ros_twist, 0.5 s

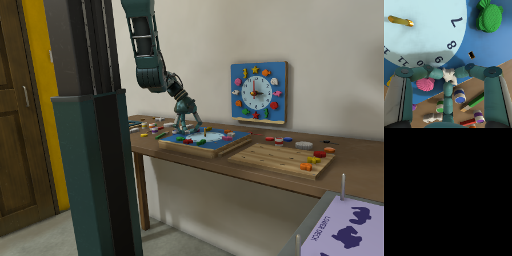R 59 358 31, 0 0 -100, -99 -13 0, 23, tips 0 -19 136, 20 11 136, -15 9 133. Base. Camera 523 -734 325, -36 90 -22, 93 36 -6

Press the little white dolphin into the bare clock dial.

twist: {linear: {x: 0.000, y: 0.001, z: 0.013}, angular: {x: 0.01, y: 0.00, z: 0.00}}
gripper: {position: 0.008}
thumb: {thumb_x: 0.000, thumb_y: 0.001, thumb_z: -0.002}
index: {index_x: -0.001, index_y: 0.000, index_z: -0.001}
middle: {middle_x: -0.001, middle_y: 0.000, middle_z: -0.002}
cmd_vel: {linear: {x: 0.000, y: 0.000}, angular: {z: 0.000}}
